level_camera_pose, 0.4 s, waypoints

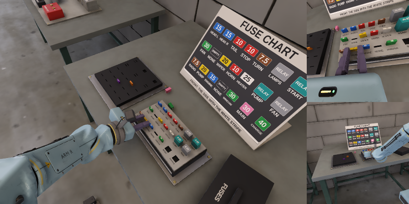R -20 530 344, 79 29 54, 56 2 -83, 19. Base. Camera 585, 1 78 63, 100 -2 0
R495633336579529554556502417019 B500500500

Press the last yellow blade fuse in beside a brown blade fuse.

R494633335579530554556502417028
